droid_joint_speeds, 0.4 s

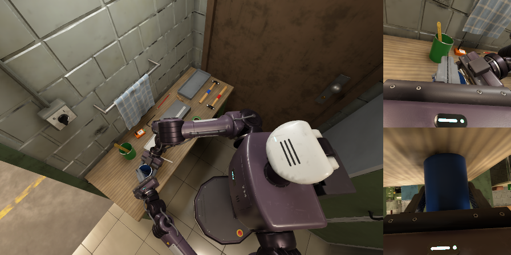R joints 102 -10 147 94 80 -28 -57, 540 -136 50, 45 70 -56, -84 54 0, 72. L joints 32 23 -54 94 -18 -7 56, 557 -129 132, 49 -85 -20, -80 -53 28, 0. Torso joints 705. Base. Camera 331 121 998, -5 -50 -87, -100 6 3

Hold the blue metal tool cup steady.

[0.00, 0.00, 0.00, 0.00, 0.00, 0.00, 0.00, 0.38, 0.00, -0.01, 0.00, -0.01, 0.01, 0.01, -0.01, 0.64, 0.000, 0.000, 0.000, 0.000]
